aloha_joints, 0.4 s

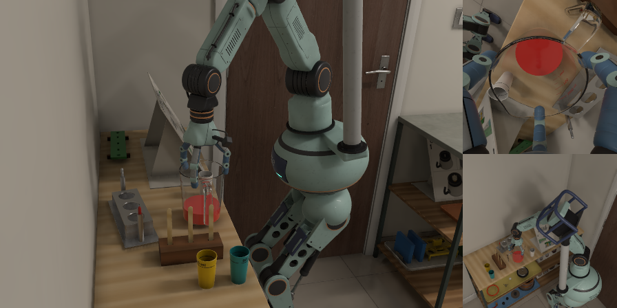R joints -37 25 102 -7 46 37, 382 300 147, 0 0 -100, 100 8 0, 111, tips 0 -65 147, 54 31 147, -55 31 147. Torso joints 269. Base. Camera 576 1390 697, -22 -89 -41, -97 23 3
[-0.650, 0.443, 1.778, -0.116, 0.807, 0.649, 0.78, 0.000, -0.065, 0.147, 0.054, 0.031, 0.147, -0.055, 0.031, 0.147, 0.269, 0.000, 0.000, 0.000]

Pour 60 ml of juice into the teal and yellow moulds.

[-0.712, 0.319, 1.817, -0.002, 0.816, 0.604, 0.68, 0.000, -0.034, 0.146, 0.015, 0.008, 0.140, -0.015, 0.009, 0.141, 0.269, 0.000, 0.000, 0.000]
